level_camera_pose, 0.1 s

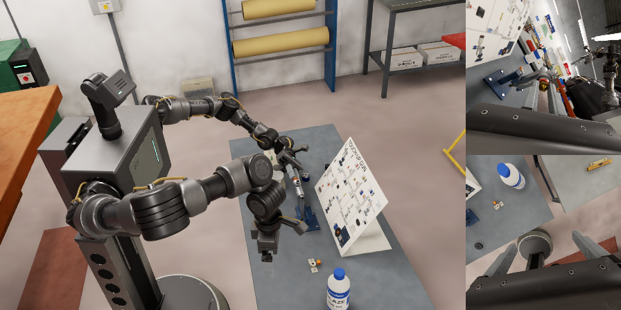R -4 892 715, 0 100 0, -17 0 -99, 110. L 111 1089 1239, 10 1 -99, -62 -78 -7, 19. Base. Camera 1967, -7 61 79, 99 12 0
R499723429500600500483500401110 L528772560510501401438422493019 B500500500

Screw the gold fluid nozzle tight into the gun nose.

L528772559510500401407465490011
